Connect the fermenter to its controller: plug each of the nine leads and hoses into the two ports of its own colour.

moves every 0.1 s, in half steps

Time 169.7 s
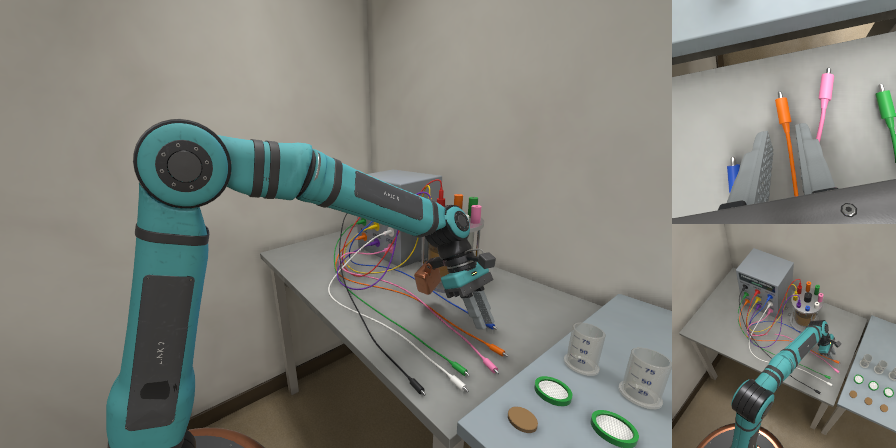C518 R576612395528587459417500444022

R499498498500500500500
hold
R499500496
R505512488
R513524480
R519534473500502500500
R517534474
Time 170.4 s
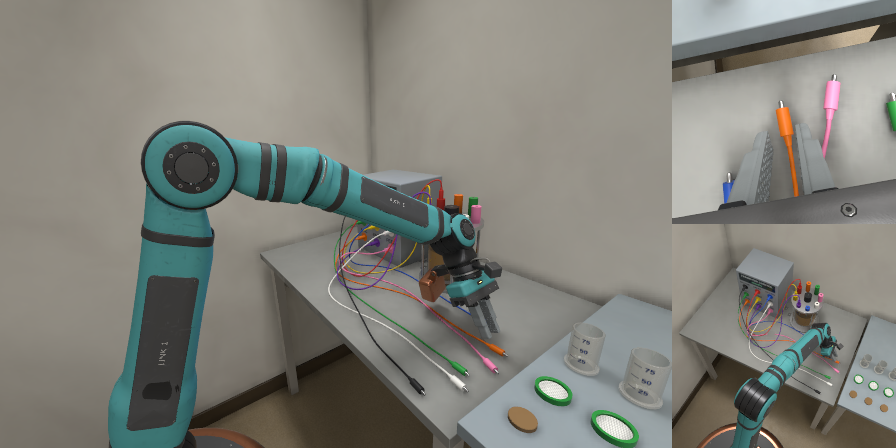C518 R578617392528587459417500444022

R513528480
R506524486
R504522493
R501522496
R501514498
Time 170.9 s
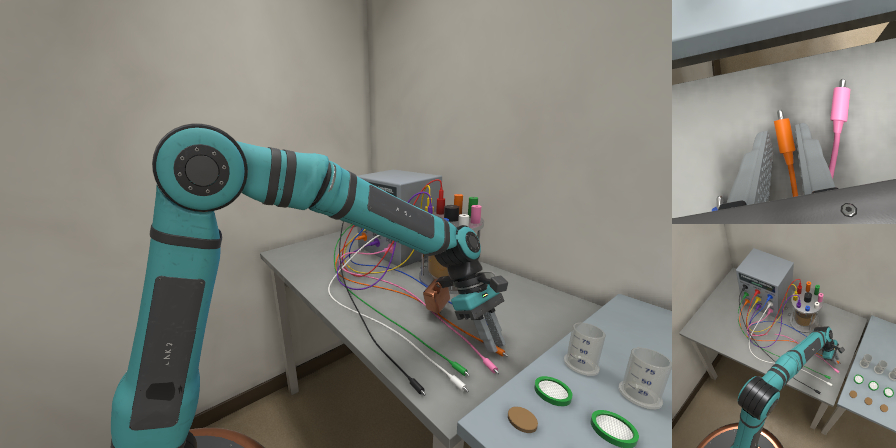C518 R580623389527587459417500444022

hold
hold
R498496499500500500478
hold
hold
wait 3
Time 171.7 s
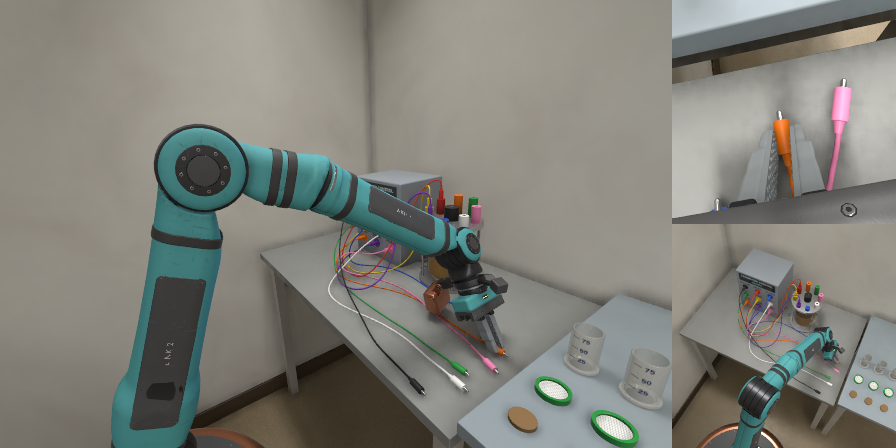C518 R580623389527587459417500444012

R500478500
R499456502
R500428508507502502500
R501416516512504505500
R504404528522506510500
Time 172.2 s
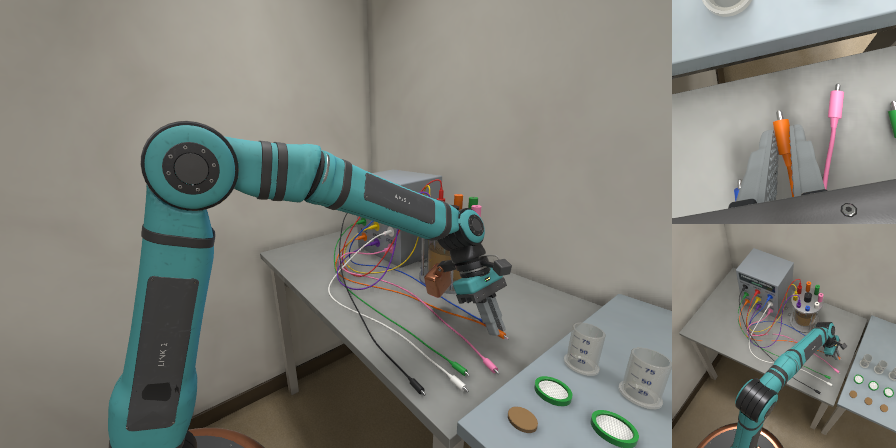C518 R580611391525589462416501445012

R504398541529506514500
R506392550536506516500
R506392555540508515500
R509398558540508515500
R507402560541508517500
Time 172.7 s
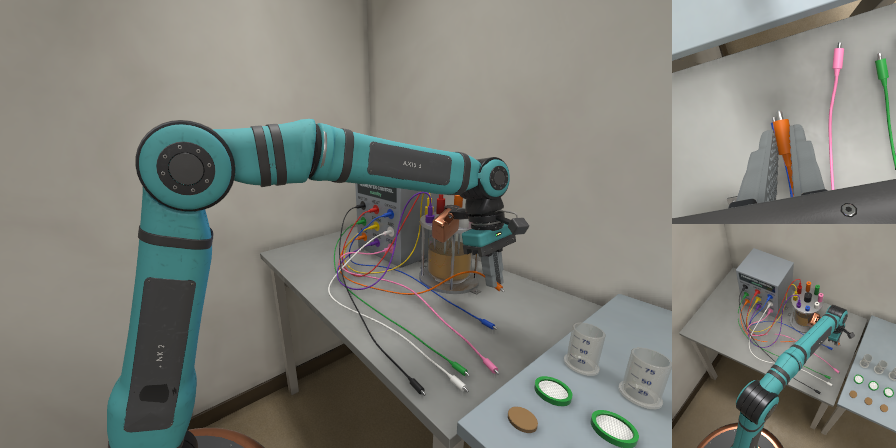C518 R582588403513598488413505451012

R509412566541508517500
R510418570541508517500
R512428576541508517500
R513436580541508517500
R515444585541508519500
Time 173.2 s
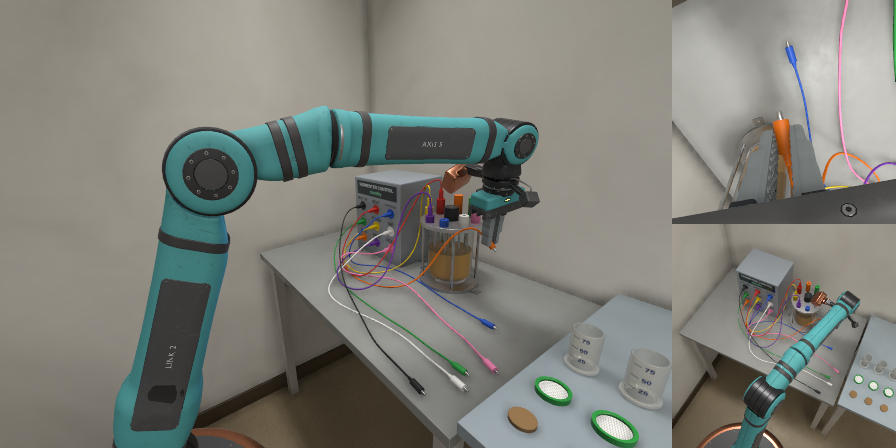C518 R585571420500598519409508459012

R516450589541510519500
R517456593541508517500
R518458595541508517500
R518458595541508517500
R519458594541510519500
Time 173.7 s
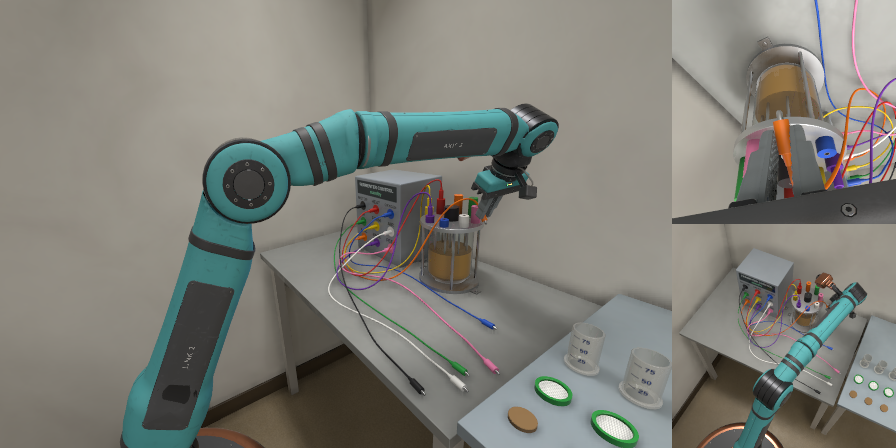C518 R589562439490589545406507466012

R519458594541510517500
R518458595541508517500
R516456597541508517500
R515456602541508517500
R505458609539508518500
